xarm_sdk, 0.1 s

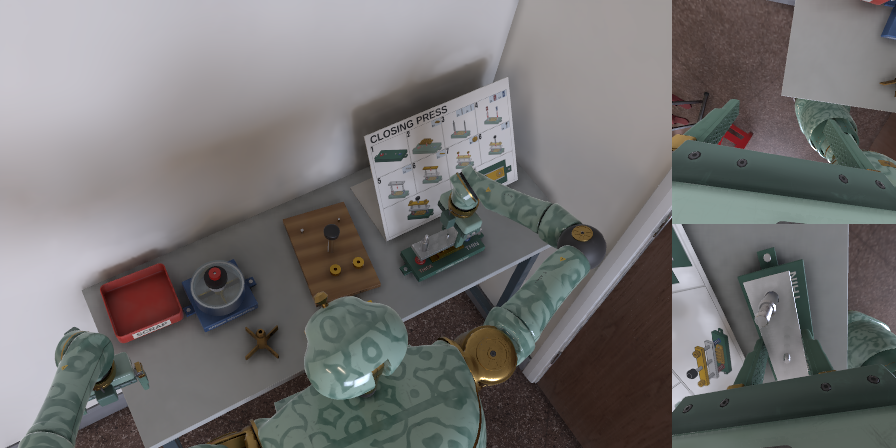R 459 -449 78, 0 1 -100, -100 -7 0, 43. L 335 399 231, 0 0 -100, 0 -100 0, 110. Base. Camera -220 235 1559, 47 -25 -85, -42 -91 3
right.set_servo_cartesian([459.0, -448.5, 78.4, 179.8, 0.3, -85.7])
right.set_gripper_position(335)
left.set_servo_cartesian([334.9, 399.2, 231.3, -179.8, -0.3, 0.0])
left.set_gripper_position(850)
base.move(0.0, 0.0, 0.0)

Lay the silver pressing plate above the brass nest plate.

right.set_servo_cartesian([458.6, -448.7, 78.4, 179.8, 0.0, -85.7])
right.set_gripper_position(257)
left.set_servo_cartesian([334.9, 399.4, 231.1, -179.9, -0.2, 0.0])
base.move(0.0, 0.1, 0.0)
